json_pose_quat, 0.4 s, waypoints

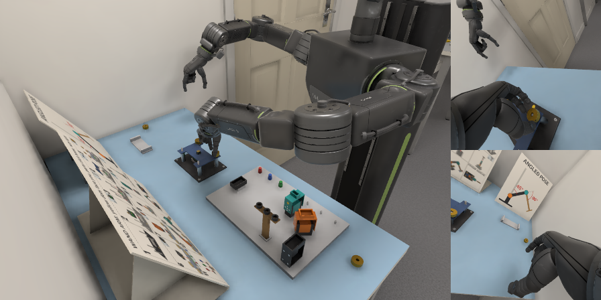R 473 -340 151, 0 0 -100, 100 0 0, 42, tips 13 2 105, 12 76 106, 5 37 62, -8 34 56, -18 33 50. L 480 -40 60, -1 -1 -100, 7 100 -1, 26, tips 9 -21 104, 20 -65 106, 4 -55 104, -9 -36 48, -19 -35 43. Base. Camera 634 656 557, -21 -79 -57, -96 29 -4
{"right": {"position": [0.473, -0.340, 0.151], "rotation": [0.001, 0.706, 0.708, -0.001], "gripper": 0.042, "thumb": [0.013, 0.002, 0.105], "index": [0.012, 0.076, 0.106], "middle": [0.005, 0.037, 0.062], "ring": [-0.008, 0.034, 0.056], "little": [-0.018, 0.033, 0.050]}, "left": {"position": [0.480, -0.040, 0.060], "rotation": [0.003, -0.037, -0.999, 0.004], "gripper": 0.026, "thumb": [0.009, -0.021, 0.104], "index": [0.020, -0.065, 0.106], "middle": [0.004, -0.055, 0.104], "ring": [-0.009, -0.036, 0.048], "little": [-0.019, -0.035, 0.043]}, "base": [0.000, 0.000, 0.000]}

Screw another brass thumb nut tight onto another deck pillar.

{"right": {"index": [0.012, 0.077, 0.105], "ring": [-0.008, 0.033, 0.056], "little": [-0.017, 0.033, 0.050]}, "left": {"position": [0.465, -0.008, 0.112], "rotation": [0.001, -0.026, -1.000, 0.003], "gripper": 0.039, "thumb": [0.012, -0.014, 0.104], "index": [0.020, -0.066, 0.106], "middle": [0.005, -0.066, 0.105], "ring": [-0.009, -0.035, 0.053], "little": [-0.018, -0.034, 0.049]}}
